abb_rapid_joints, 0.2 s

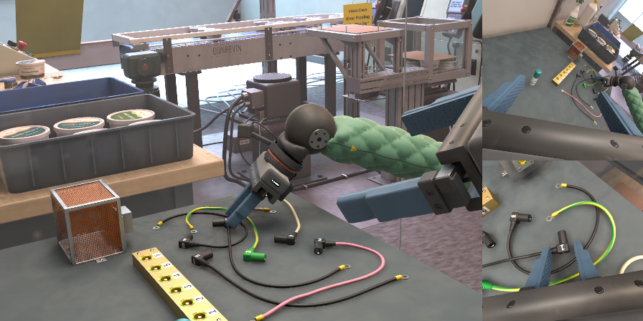R joints 41 21 -33 88 -154 70 17, 986 -159 20, 66 16 -73, 24 -97 0, 33. L joints 19 64 -4 124 -107 50 23, 732 390 303, 77 -50 -39, -41 -86 30, 110. Torso joints 684. Camera 750 864 454, 20 -93 -30, -98 -19 -5
T_ROB_R: MoveAbsJ [40.6,21.5,-32.5,87.5,-153.7,70.3,17.3], vmax, fine, tool0;
T_ROB_R: g_MoveTo 33.3;
T_ROB_L: MoveAbsJ [18.7,64.2,-4.0,124.0,-106.8,49.6,22.8], vmax, fine, tool0;
T_ROB_L: g_MoveTo 110.0;
Set_torso [684.1];

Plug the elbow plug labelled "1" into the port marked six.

T_ROB_R: g_MoveTo 0.3;
